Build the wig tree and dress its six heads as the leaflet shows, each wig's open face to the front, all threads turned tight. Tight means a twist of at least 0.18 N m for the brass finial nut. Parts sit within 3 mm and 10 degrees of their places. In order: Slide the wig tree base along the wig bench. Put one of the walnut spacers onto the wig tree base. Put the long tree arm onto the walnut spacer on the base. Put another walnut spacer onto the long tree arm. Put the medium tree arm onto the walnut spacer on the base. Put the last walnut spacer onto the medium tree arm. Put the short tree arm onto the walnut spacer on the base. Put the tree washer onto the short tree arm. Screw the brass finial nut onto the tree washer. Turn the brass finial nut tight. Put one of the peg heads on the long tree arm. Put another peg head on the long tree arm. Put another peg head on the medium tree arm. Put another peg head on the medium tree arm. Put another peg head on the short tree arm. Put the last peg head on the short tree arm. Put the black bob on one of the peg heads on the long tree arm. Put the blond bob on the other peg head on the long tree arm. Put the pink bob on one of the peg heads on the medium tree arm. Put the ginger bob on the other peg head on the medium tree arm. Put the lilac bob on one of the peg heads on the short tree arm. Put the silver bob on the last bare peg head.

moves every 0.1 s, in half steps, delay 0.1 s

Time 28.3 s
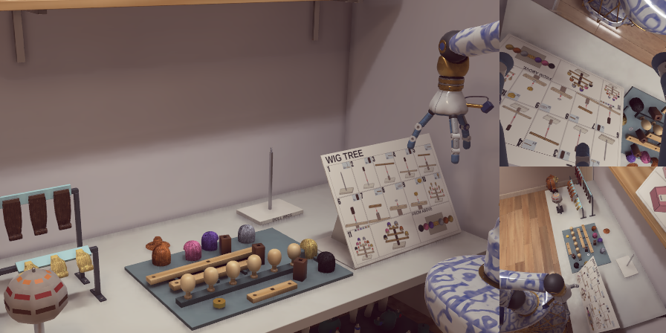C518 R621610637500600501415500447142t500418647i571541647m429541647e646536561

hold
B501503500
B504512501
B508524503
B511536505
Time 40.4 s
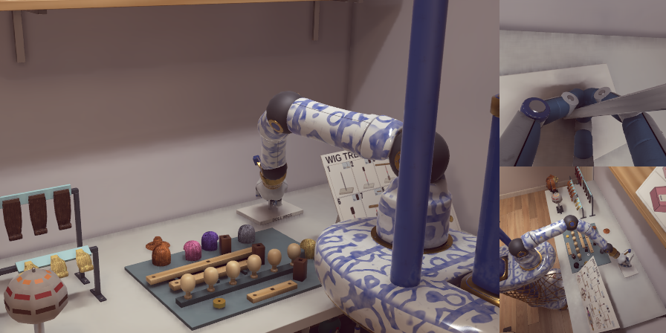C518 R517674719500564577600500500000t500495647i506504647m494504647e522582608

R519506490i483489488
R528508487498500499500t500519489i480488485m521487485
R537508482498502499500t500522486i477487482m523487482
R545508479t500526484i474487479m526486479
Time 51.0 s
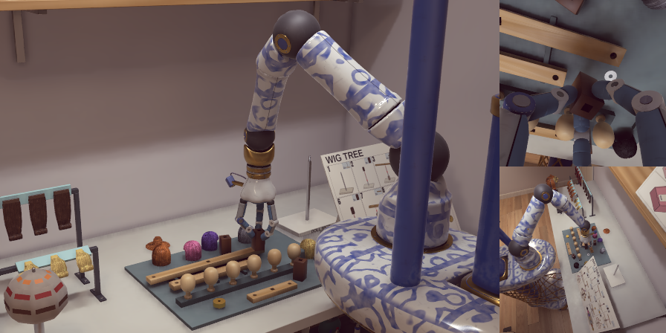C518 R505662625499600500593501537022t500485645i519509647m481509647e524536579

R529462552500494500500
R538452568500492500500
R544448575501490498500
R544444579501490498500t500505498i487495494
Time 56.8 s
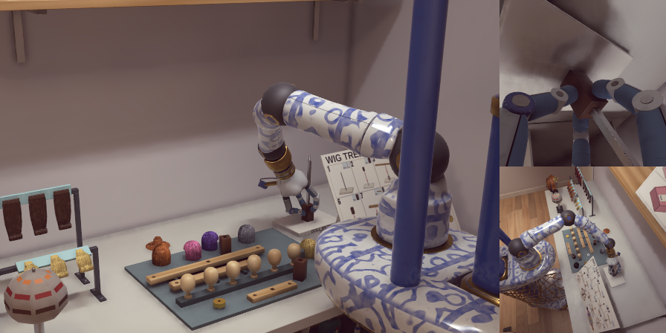C518 R541672694542584535565445553023t500485645i520508647m480508647e519576604

Rt500497500i502502500m498502500
Rt500488501i507506500m494505500
Rt500484501i508507500m493506500
Rt500485501i505505500m495505500
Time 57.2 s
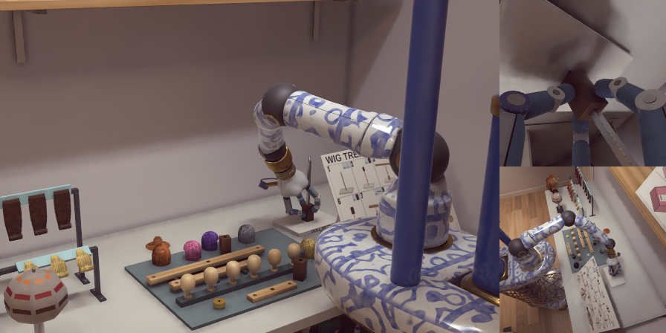C518 R542673694542584535565445553030t500480645i522511647m478510647e519577604

Rt500494500
Rt500500501m500501500
R500500500t500502500
hold
hold
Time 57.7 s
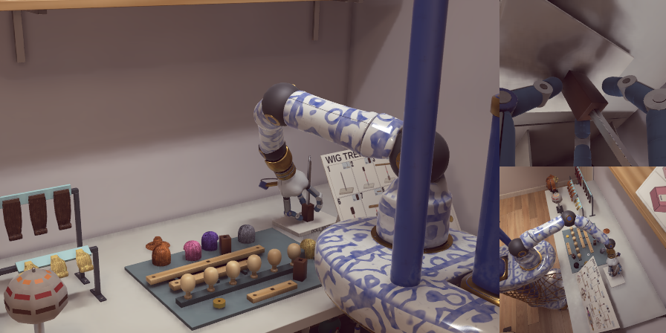C518 R542673694542584535565446553047t500469647i527515647m473515647e519577604

hold
Re512486509
Re523476519
Re529472524
R500500500e531474525
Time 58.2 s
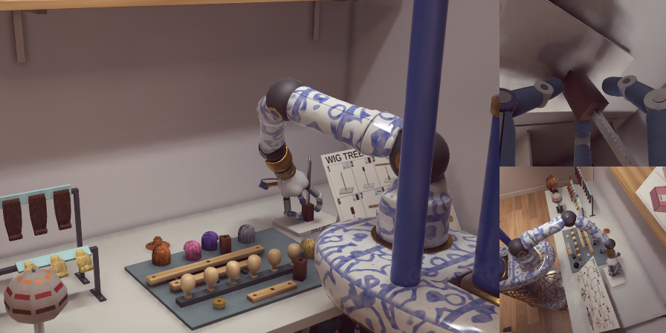C518 R542673694542584535565446553047t500469646i527515647m473515647e521574606

Re535476526
Re537478527
Re536480524
Re526486516
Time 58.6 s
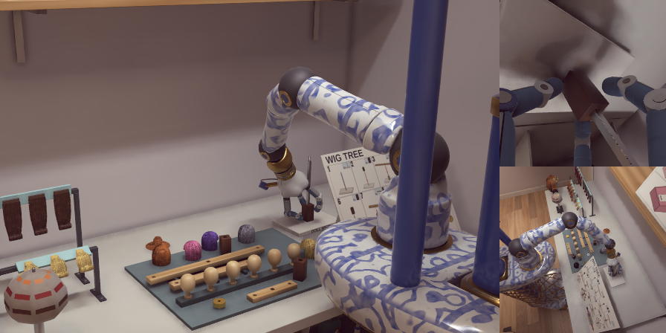C518 R542673694542584535565445553047t500469646i527515647m473515647e528569611

hold
hold
R497498497
R485488488
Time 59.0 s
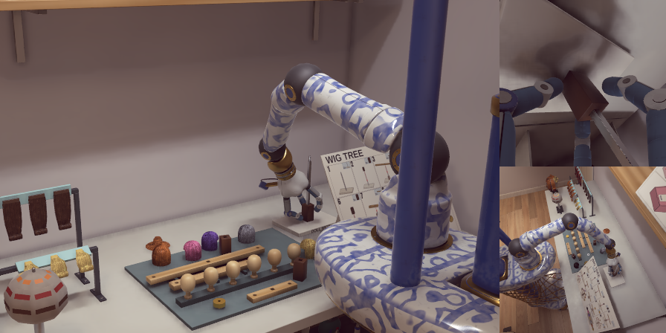C518 R542673694542584535565446553047t500469646i527515647m473515647e532567614

R473474477
R458464464498498499500
R448460456494494498500t500497500i502502500m497502500
R444468446488486498500
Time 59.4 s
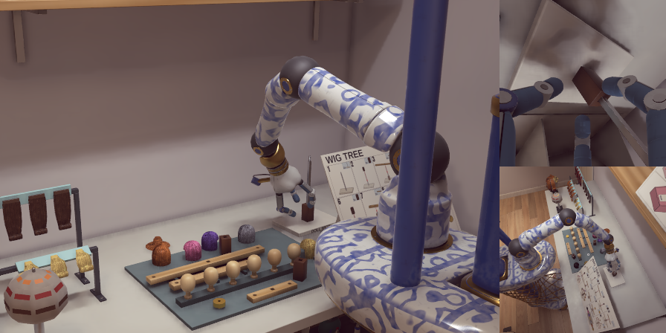C518 R536668690542584535565446554047t500469646i527515647m473515647e529563609

R441476441483478500500
R444484440478472500500
R446488440477470500500
R446492440478470500500e510472491
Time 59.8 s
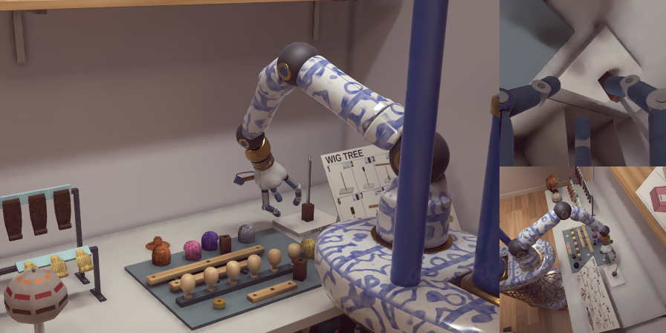C518 R523662676537588531553453571053t500466646i529517647m470517647e527554603

R446492440478470500500
R448492441478470502500
R446492440480470503500
R448494441481468504500
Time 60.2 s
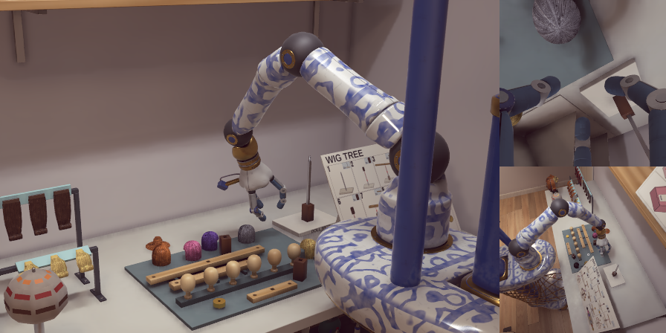C518 R511661663530592525535465587053t500466646i529517647m470517647e529549601

R448496441481468504500
R448500441481468504500
R446502440481468504500
R448504441483468504500
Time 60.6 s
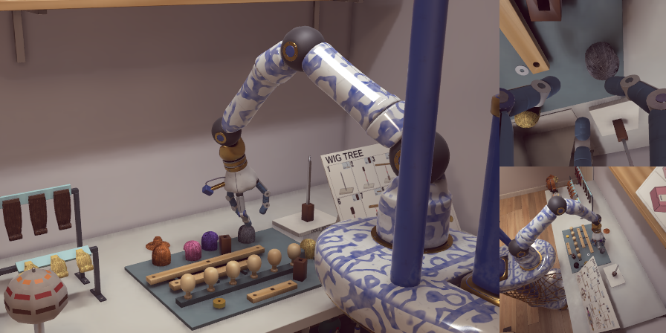C518 R499660649523596519512478597053t500466646i529517647m470517647e529545598

R448506441484468507500
R448508441484466507500
R448508441484466507500
R448510441484466507500
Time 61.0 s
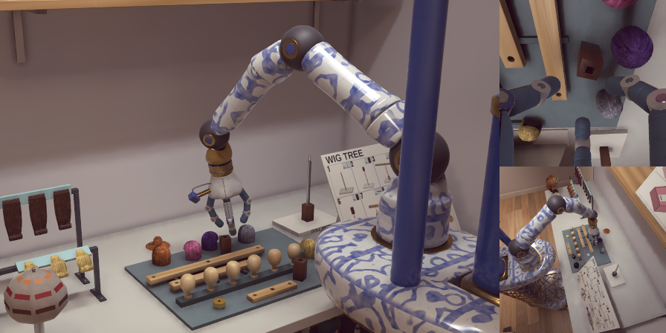C518 R488662636515598513488489599053t500466646i529517647m470517647e528545597

R448510441486468508500
R448512441488466508500
R448512441488466508500
R447512443487466510500
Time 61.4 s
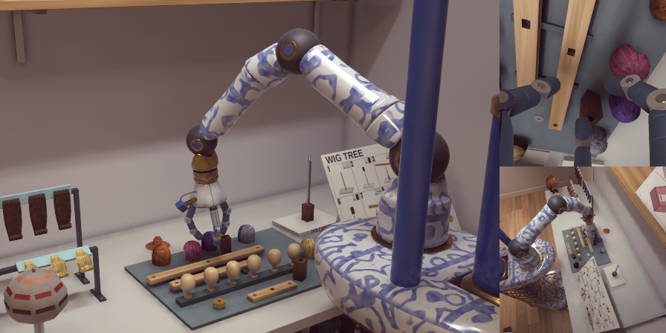C518 R477664625508599507467496594053t500466646i529517647m470517647e526546596

R450510446489468511500e495516509
R462508455493474508500
R472506468495482507500
R486504482497490503500
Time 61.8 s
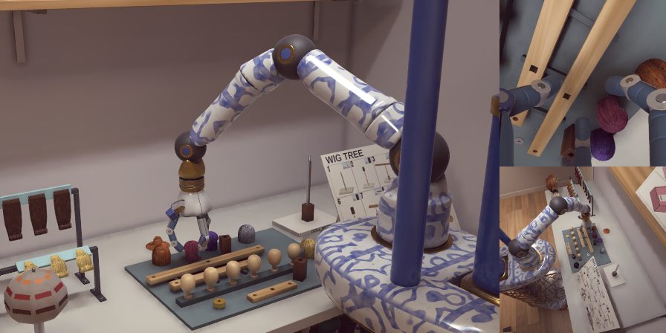C518 R467666613501600501446500584053t500466646i529517647m470517647e524550597

R496502494
hold
hold
R499512502
R499526502
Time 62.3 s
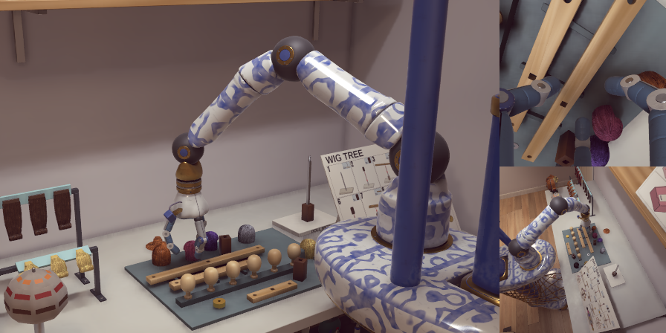C518 R465667611500600500442500582053t500466646i529517647m470517647e524550597

R499534502502500501500
R502536501
R502534501
R500528500
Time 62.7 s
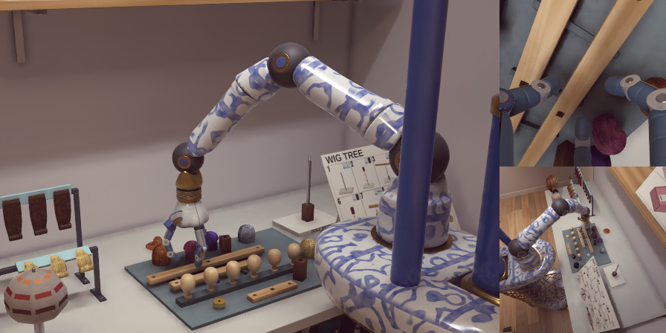C518 R465673611500600501442500582053t500466646i529517647m470517647e522555597

R500516500
hold
hold
Rt500503500i497498500m503499500
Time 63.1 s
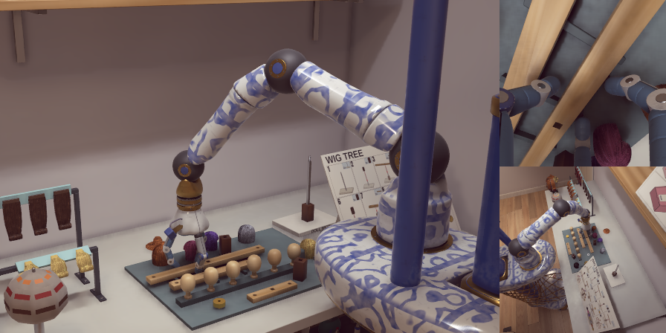C518 R465677611500600501442499582053t500466646i529517647m470517647e520557597

Rt500505500i495497500m505497500
hold
Rt500505500i495497500m505497500
Rt500505500i495497500m505497500
Rt500505500i495497500m505497500
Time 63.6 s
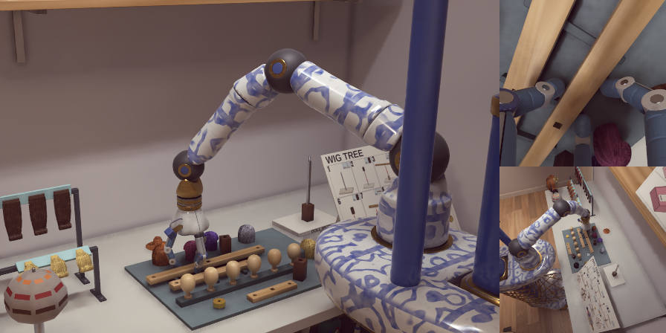C518 R465677611500600501442499582042t500471646i524515647m475514647e520557597

Rt500505500i495497500m505497500
Rt500499500i495496500m501500500
Ri495496499
Ri494495499
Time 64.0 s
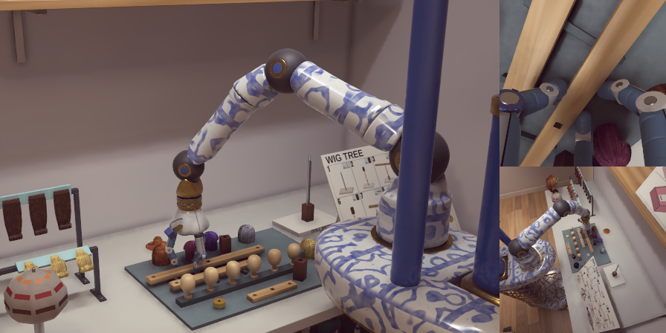C518 R465677611500600501442499582034t500474647i520513648m479513647e520557597

Rt500502499i498498499m501499499
Rt500509497i493495496m508494496
Rt500515495i487491493m515490493
Rt500518493i483488489m519489490
